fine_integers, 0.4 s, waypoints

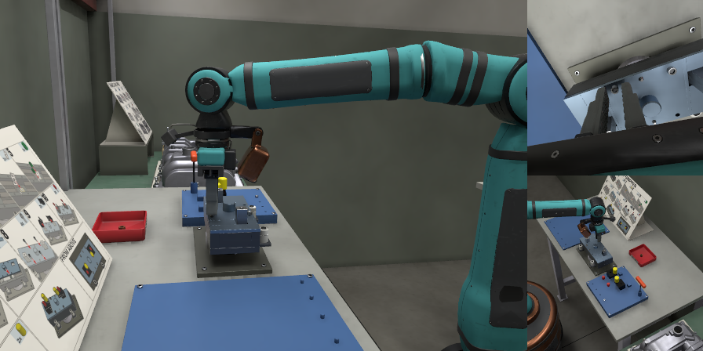R 602 -21 990, 0 0 -100, 14 -99 0, 18. Camera 450 753 1241, 7 -97 -23, -100 -8 3
60243,-2115,98953,31315,2166,-3,1836

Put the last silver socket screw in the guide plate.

59249,-8486,102438,29831,9814,-8,1836
